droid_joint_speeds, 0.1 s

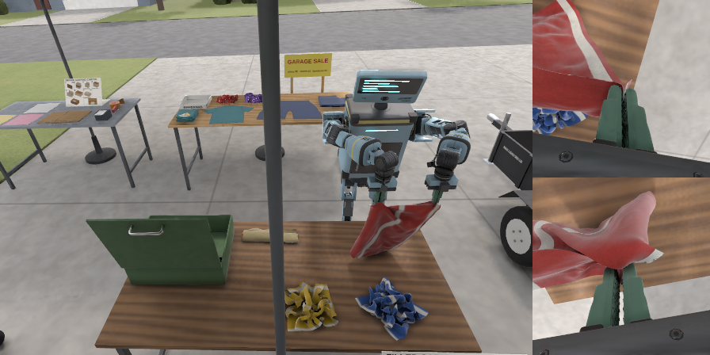R joints 122 7 -113 45 -61 92 -147, 598 -119 365, -2 0 -100, 1 -100 0, 6. L joints 122 9 -112 47 -63 93 -145, 596 125 368, -1 2 -100, 0 100 2, 2. Torso joints 504. Base. Camera 1730 -520 1265, -83 -6 -56, -4 100 -5

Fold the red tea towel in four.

[0.21, 0.09, 0.02, 0.20, -0.22, -0.36, 0.08, 0.96, 0.26, -0.03, -0.22, 0.02, 0.01, -0.35, -0.06, 1.00, 0.008, 0.000, 0.000, 0.00]
